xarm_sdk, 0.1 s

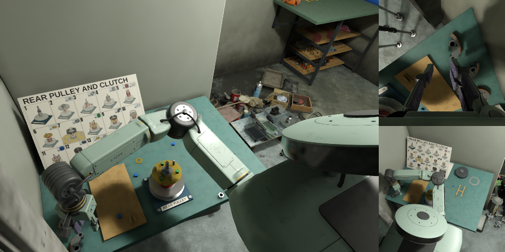R 456 455 927, 0 -1 -100, 54 84 -1, 38. Base. Camera 51 379 1699, 60 -37 -71, -46 -88 7
arm.set_servo_cartesian([456.0, 455.2, 927.3, -179.3, 0.2, 147.4])
arm.set_gripper_position(268)
base.move(0.0, 0.0, 0.0)

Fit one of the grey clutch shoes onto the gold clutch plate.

arm.set_servo_cartesian([452.5, 489.1, 910.7, -179.8, 0.0, 147.4])
